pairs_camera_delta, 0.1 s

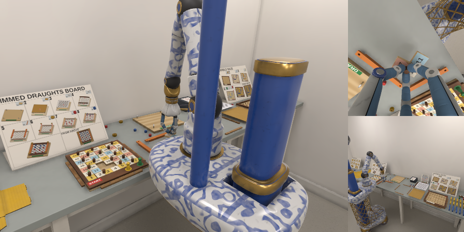R -16 73 1093, -3 93 37, -50 31 -81, 7, tips 0 -10 146, 10 6 146, -10 6 146. Base. Camera 542, 3 -93 -36

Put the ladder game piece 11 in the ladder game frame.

position x=-44 y=+10 z=-33 rotation rx=+0.0 ry=-13.0 rz=-5.2 grip=-7 thumb thumb_x=+0 thumb_y=+9 thumb_z=-5 index index_x=-12 index_y=-8 index_z=-7 middle middle_x=+12 middle_y=-8 middle_z=-7 | base forward=+0 left=+0 turn_left=+0.0
